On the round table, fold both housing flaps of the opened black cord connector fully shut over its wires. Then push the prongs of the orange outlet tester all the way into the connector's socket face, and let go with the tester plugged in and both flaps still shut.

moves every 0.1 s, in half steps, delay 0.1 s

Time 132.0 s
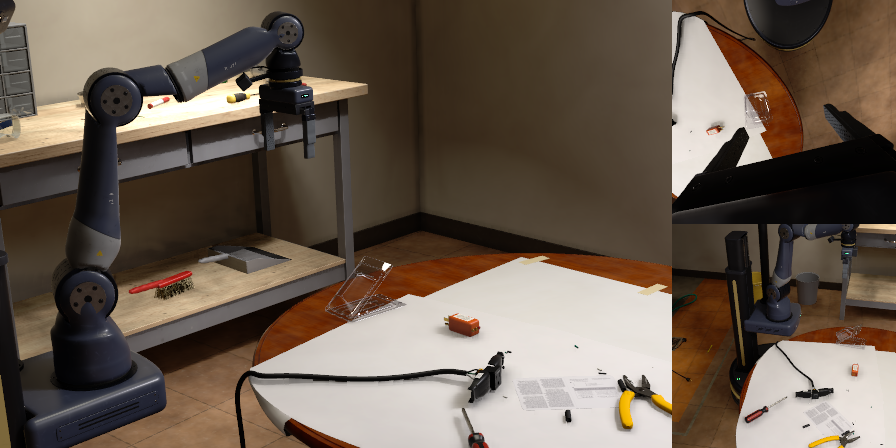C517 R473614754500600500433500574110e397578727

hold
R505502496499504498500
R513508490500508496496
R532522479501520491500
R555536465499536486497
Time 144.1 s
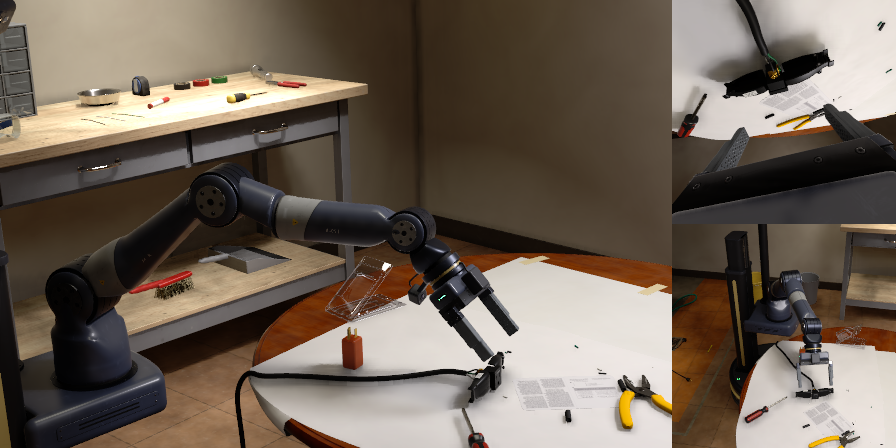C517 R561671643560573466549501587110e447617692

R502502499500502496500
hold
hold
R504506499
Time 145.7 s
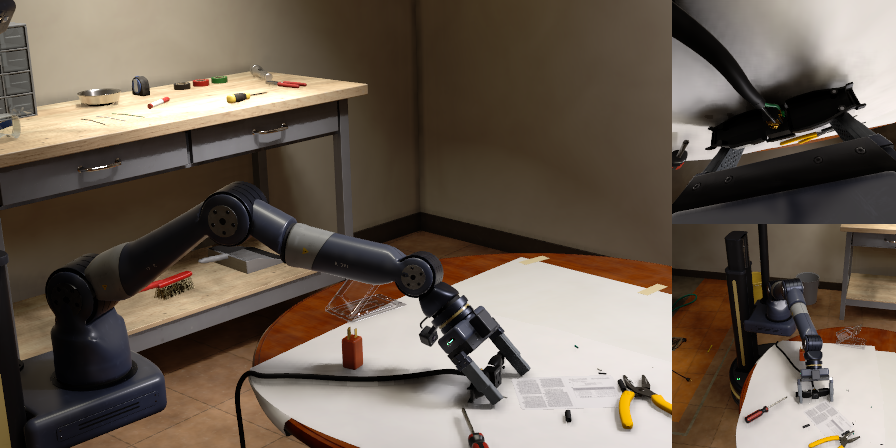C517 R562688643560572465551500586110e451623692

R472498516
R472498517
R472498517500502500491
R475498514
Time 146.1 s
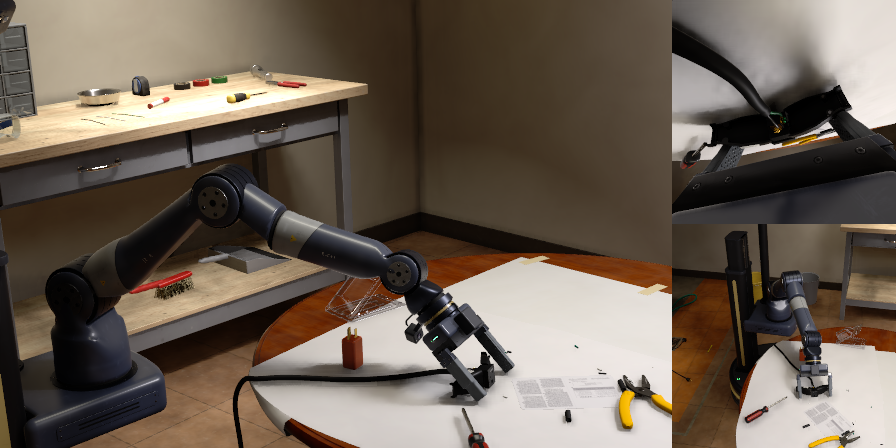C517 R556688646560572464551500586109e447616694

R475498514500500500482
R479498513
R483498511500500500489
R484498509
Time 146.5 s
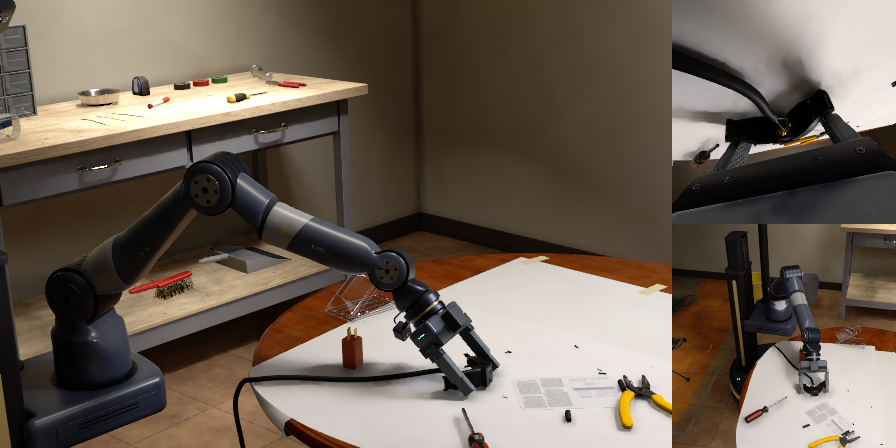C517 R552688649560572464551500586083e444611695

R488498507500500500490
R490498506500500500489
R491498506500500500487
R495498504
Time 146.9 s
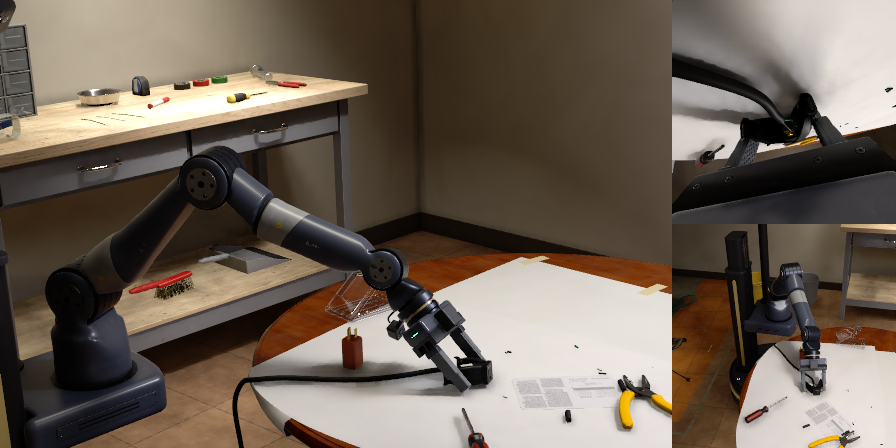C517 R550688650560572464551500586061e443609696

R496498501500500500497
R496498501
hold
hold
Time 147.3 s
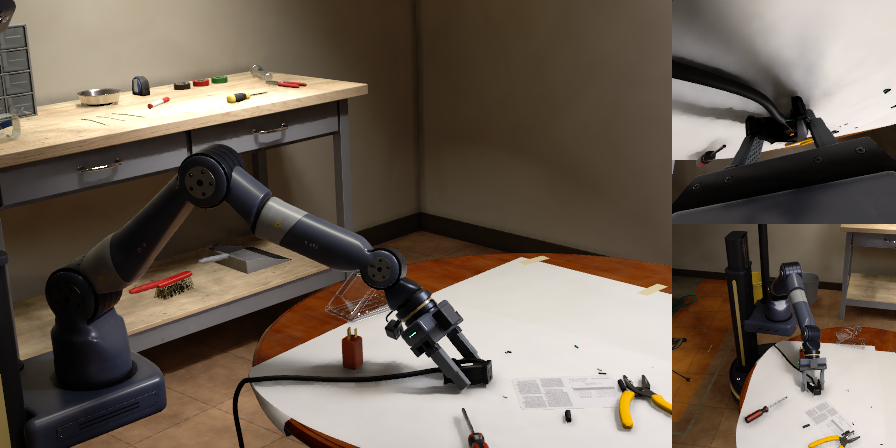C517 R549688650560572464551500586058e443609696

R500498500500500500491
hold
R498500501
R498498501500500500496
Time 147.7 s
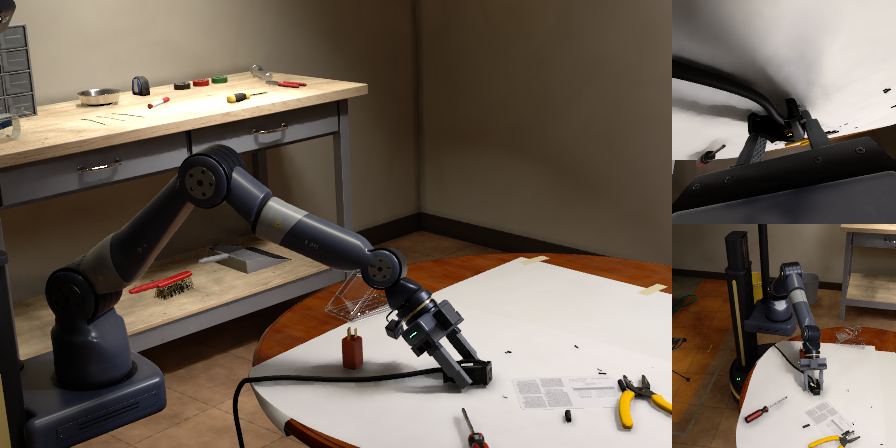C517 R550688650560572464551500586050e443609696

R498498501
hold
R498498501500500500492
hold
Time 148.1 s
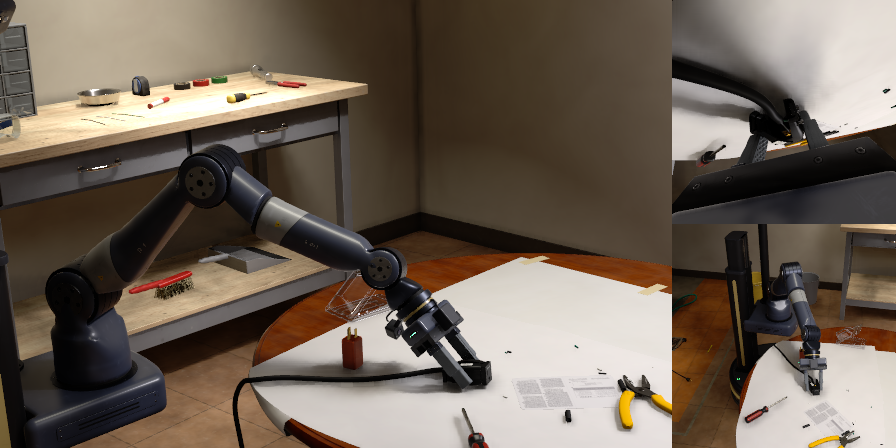C517 R549688650559572464551500586038e443609696

hold
hold
R498500501500500500462
hold
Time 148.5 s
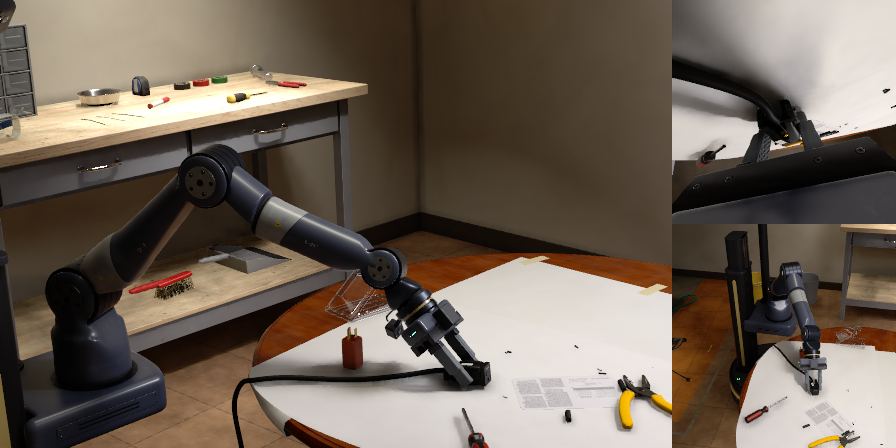C517 R549688650559572464551500586032e443609696

hold
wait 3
R498492501499498503500
R496486501498494507500
R493470503495490515500
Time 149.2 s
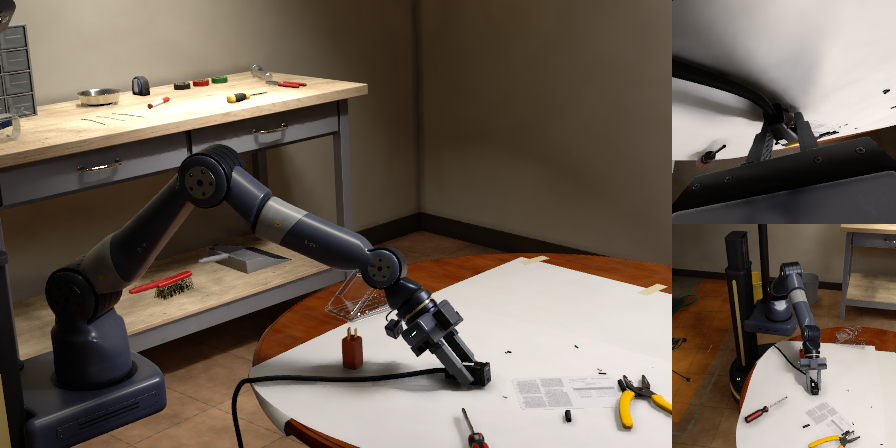C517 R549688650559573465550501587031e442609696

R487460505494486524500
R480454510494480533500
R473458513493478537500
R469460514492476540500
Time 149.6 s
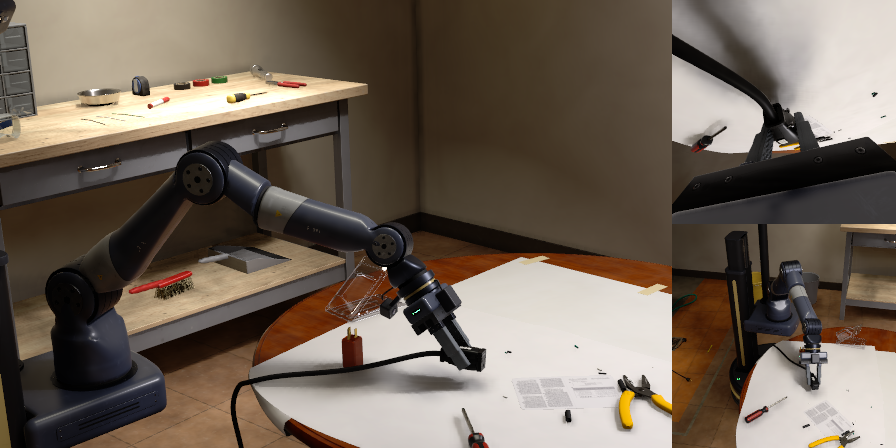C517 R546680652547582468537514592031e441607697

R467462513491474542500
R464466512491476542500
R464466512490476540500
R462468513491474542500
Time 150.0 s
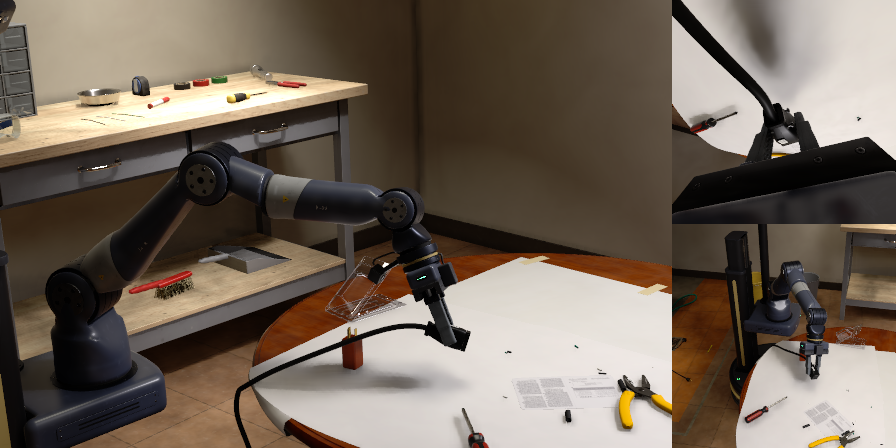C517 R539672655526591469513529595031e443609698

R458470514489474543500
R457476515489476543500
R453478517491476542500
R453480517491474542500
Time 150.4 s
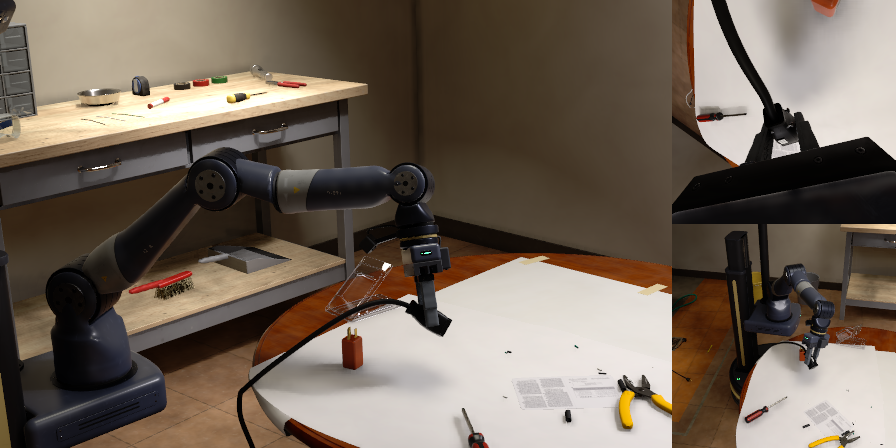C517 R530666658503594465483535592031e447612701

R453482517489474543500
R451482517490474545500
R451482517490476545500
R447486519489476543500
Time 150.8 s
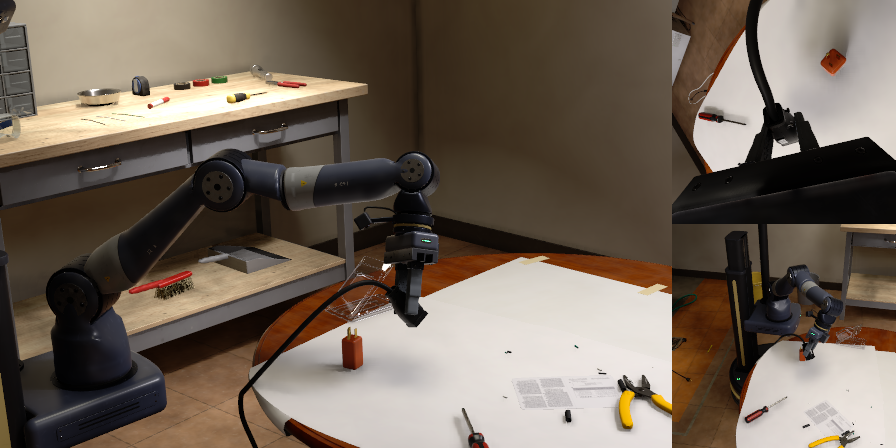C517 R520662661482588457455531584031e448613705

R443492520489474543500
R442496521489474543500
R441502524491474542500
R442504523490476540500
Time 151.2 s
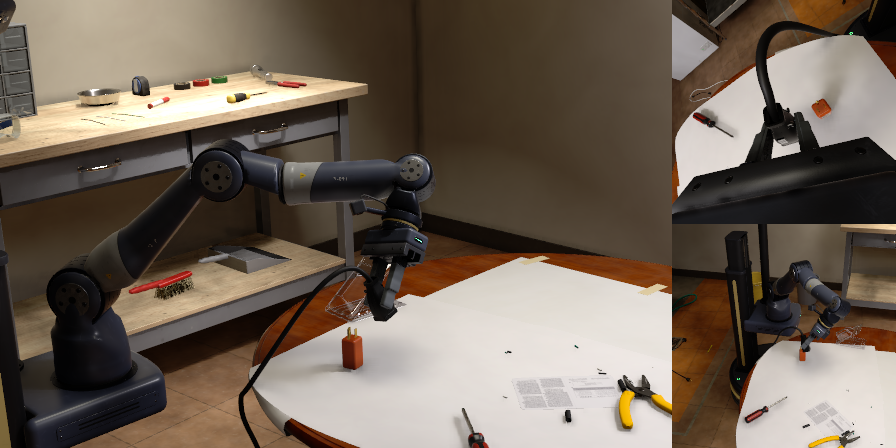C517 R508661666465576445431519570031e444607710

R450502520492480535500
R465500514495486526500
R481498506497492514500
hold
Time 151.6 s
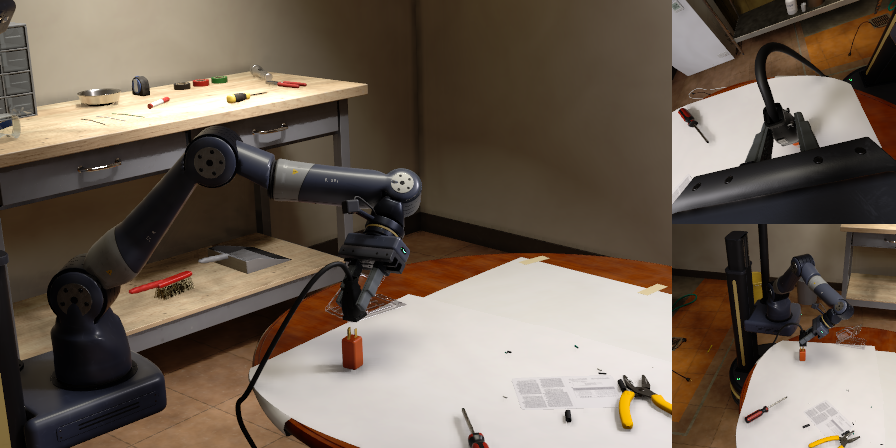C517 R499662669457564436420505559031e442604714

R496498501499500503500
hold
hold
hold
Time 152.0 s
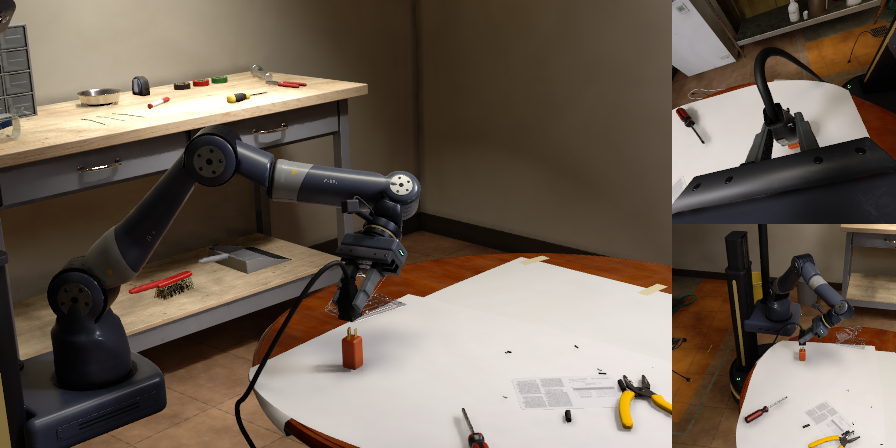C517 R498662670456563436419504559031e442604714

R500502500
R500504500498498501500
R498506501
R498506501498500501500
R498506501
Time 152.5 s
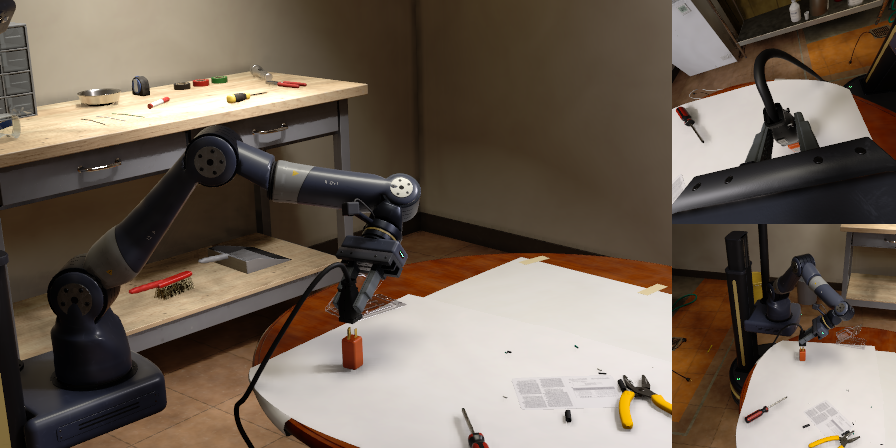C517 R498663670457562435419504558031e442604714

R499506503498500501500
R499506503
R500508500
R499508498
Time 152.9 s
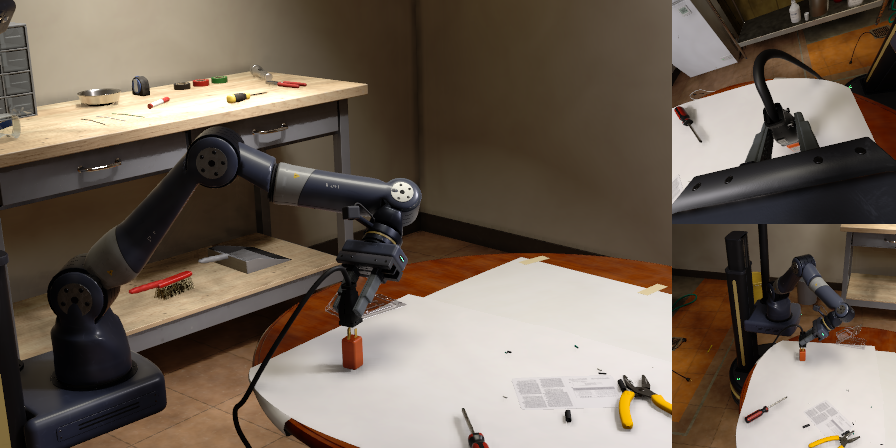C517 R498665670456562434419505558031e443605714

R497510499
R498510501
R498508501
R498508501
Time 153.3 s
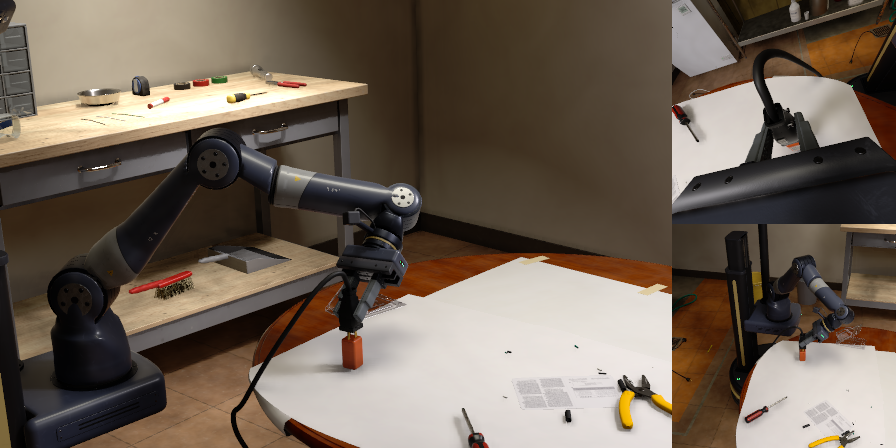C517 R498667670456561434419505558031e444606714

R498510501
R498512501501500502500
R498514501
R497514499
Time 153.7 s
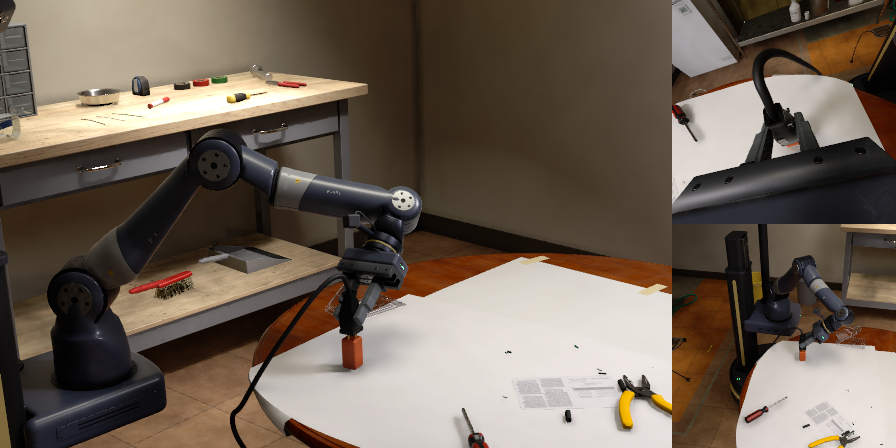C517 R498669670456561434419505558031e444606714

R497514499
R498518501
R500522500
R499524498
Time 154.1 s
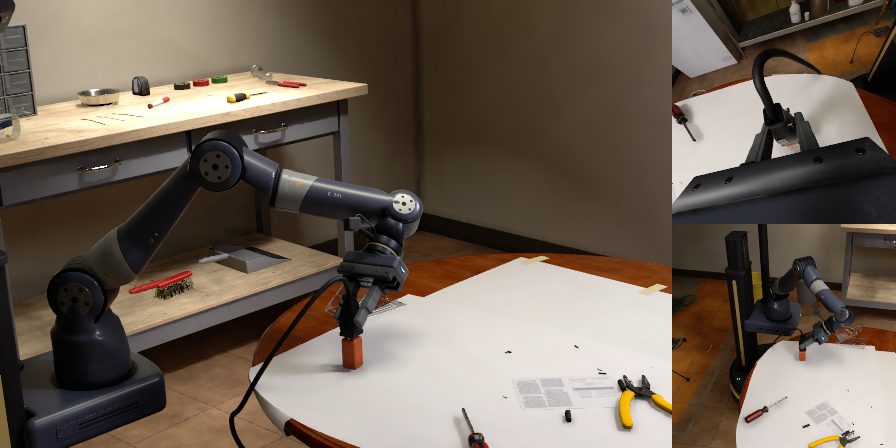C517 R498669670456560434419505558031e445607714

R497524499
R497524499
R499528498
R500500500500500500500
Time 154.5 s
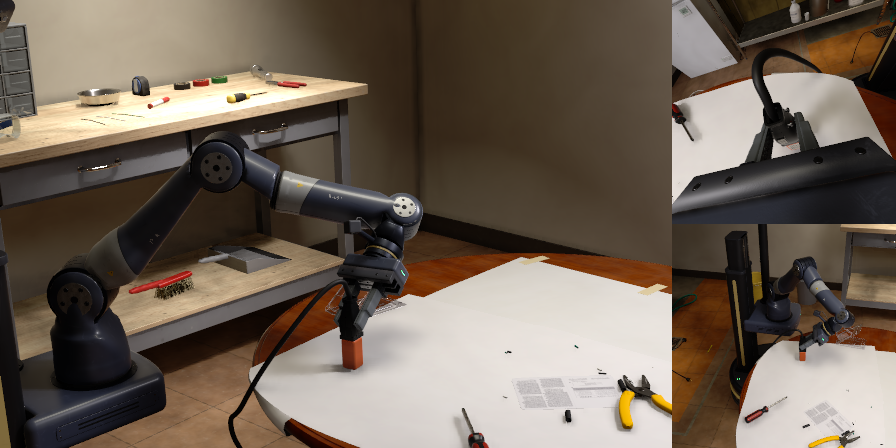C517 R498671670456560433419506558031e445607715

R500500500503500501500
R497500499
hold
R497500499
